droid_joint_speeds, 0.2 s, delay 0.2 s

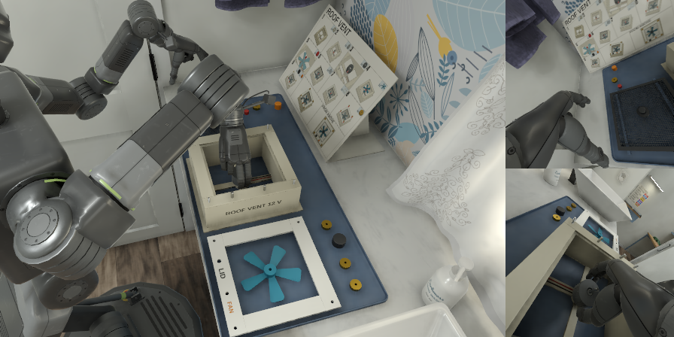R joints 109 -9 -141 70 130 -89 173, 447 -65 45, 0 0 -100, -46 -89 0, 56, tips 15 11 124, 24 82 125, 6 83 125, -10 41 61, -22 40 55. L joints 41 29 -11 111 30 -106 20, 504 272 148, 0 0 -100, -100 0 0, 96, tips 15 12 123, 24 -105 124, 6 -106 125, -10 -40 66, -22 -39 60. Torso joints 347. Base. Camera 38 -630 822, 42 53 -74, 80 -61 2

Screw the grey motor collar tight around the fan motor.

[-0.14, 0.47, 0.69, 0.88, -1.62, -0.06, -0.56, 0.41, 0.000, 0.000, 0.000, 0.000, 0.000, 0.000, 0.000, 0.000, 0.000, 0.000, 0.000, 0.000, 0.000, 0.000, 0.000, 0.00, 0.00, -0.01, 0.00, -0.01, 0.00, 0.00, 0.00, 0.000, 0.000, 0.000, 0.000, 0.000, 0.000, 0.000, 0.000, 0.000, 0.000, 0.000, 0.000, 0.000, 0.000, 0.000, 0.002, 0.000, 0.000, 0.00]
